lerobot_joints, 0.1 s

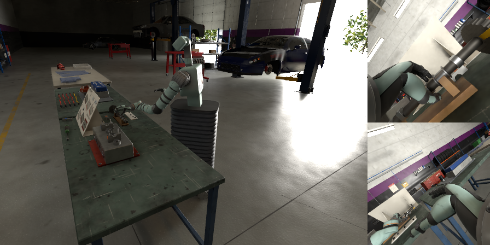R joints -7 73 -23 111 23 35 97, 402 -276 149, 21 98 -5, 98 -20 9, 81, tips 13 -10 103, 18 89 104, 3 90 105. L joints 41 8 -35 65 -28 -101 124, 624 201 52, 52 53 -67, -47 -48 -74, 42, tips 13 -12 104, 18 -67 105, 3 -66 105. Torso joints 229. Base. Camera -255 1703 666, 18 -91 -38, -98 -20 2
{"right_j1.pos": -6.6, "right_j2.pos": 73.0, "right_j3.pos": -23.3, "right_j4.pos": 111.4, "right_j5.pos": 23.1, "right_j6.pos": 35.1, "right_j7.pos": 97.5, "right_grip.pos": 100, "right_thumb_x.pos": 12.6, "right_thumb_y.pos": -10.3, "right_thumb_z.pos": 103.3, "right_index_x.pos": 17.8, "right_index_y.pos": 89.0, "right_index_z.pos": 104.3, "right_middle_x.pos": 3.4, "right_middle_y.pos": 89.6, "right_middle_z.pos": 105.3, "left_j1.pos": 41.4, "left_j2.pos": 8.2, "left_j3.pos": -35.0, "left_j4.pos": 64.6, "left_j5.pos": -28.5, "left_j6.pos": -100.8, "left_j7.pos": 124.1, "left_grip.pos": 52, "left_thumb_x.pos": 12.8, "left_thumb_y.pos": -12.1, "left_thumb_z.pos": 104.3, "left_index_x.pos": 17.7, "left_index_y.pos": -66.8, "left_index_z.pos": 105.3, "left_middle_x.pos": 3.5, "left_middle_y.pos": -66.2, "left_middle_z.pos": 105.4, "t1.pos": 229.0, "forward.pos": 0.0, "left.pos": 0.0, "turn_left.pos": 0.0}

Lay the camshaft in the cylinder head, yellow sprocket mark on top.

{"right_j1.pos": -6.6, "right_j2.pos": 73.0, "right_j3.pos": -23.3, "right_j4.pos": 111.4, "right_j5.pos": 23.1, "right_j6.pos": 35.1, "right_j7.pos": 97.5, "right_grip.pos": 100, "right_thumb_x.pos": 12.6, "right_thumb_y.pos": -10.3, "right_thumb_z.pos": 103.3, "right_index_x.pos": 17.8, "right_index_y.pos": 89.0, "right_index_z.pos": 104.3, "right_middle_x.pos": 3.4, "right_middle_y.pos": 89.6, "right_middle_z.pos": 105.3, "left_j1.pos": 41.6, "left_j2.pos": 8.2, "left_j3.pos": -35.0, "left_j4.pos": 64.1, "left_j5.pos": -28.5, "left_j6.pos": -100.6, "left_j7.pos": 124.2, "left_grip.pos": 43, "left_thumb_x.pos": 12.8, "left_thumb_y.pos": -17.0, "left_thumb_z.pos": 104.3, "left_index_x.pos": 17.7, "left_index_y.pos": -61.8, "left_index_z.pos": 105.3, "left_middle_x.pos": 3.5, "left_middle_y.pos": -61.2, "left_middle_z.pos": 105.4, "t1.pos": 229.0, "forward.pos": 0.0, "left.pos": 0.2, "turn_left.pos": 0.0}
